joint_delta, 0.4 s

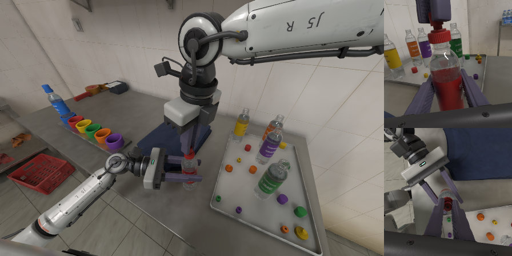R joints 126 2 -105 90 -56 72 17, 390 88 227, 6 12 -99, 89 -45 0, 16. L joints -2 37 -12 118 -76 54 -66, 395 59 109, 25 -95 -17, -97 -25 0, 50. Torso joints 347. Base. Head 14 40. Camera 153 20 506, 74 18 -64, 24 -97 0

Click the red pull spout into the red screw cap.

R489497490509488484506493 L501500500499500501500496 B500500500 E501500
